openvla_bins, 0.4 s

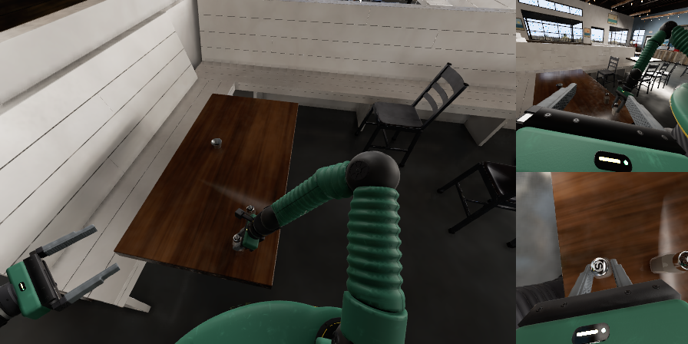R -75 267 839, -46 50 73, 20 -75 63, 39. L -370 181 514, 68 -42 60, 69 64 -34, 110. Base. Head -15 50. Camera 866, 0 -64 -77

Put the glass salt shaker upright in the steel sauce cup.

128 120 117 129 128 127 80 128 128 128 128 128 128 255 128 128 128 128 128
